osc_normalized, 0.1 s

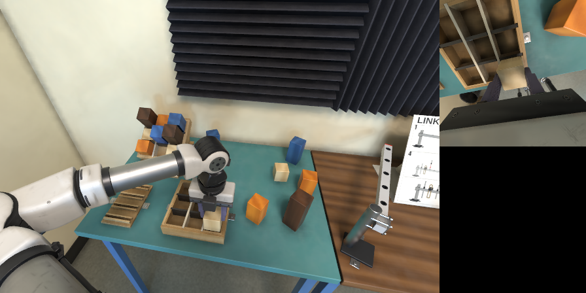R 598 -59 88, 0 0 -100, -35 -94 0, 48. Base. Camera 254 -15 613, 77 -14 -63, -18 -98 0

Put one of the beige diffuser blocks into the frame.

[0.001, -0.001, -0.045, 0.000, 0.000, 0.000, 0.30, 0.000, 0.000, 0.000]
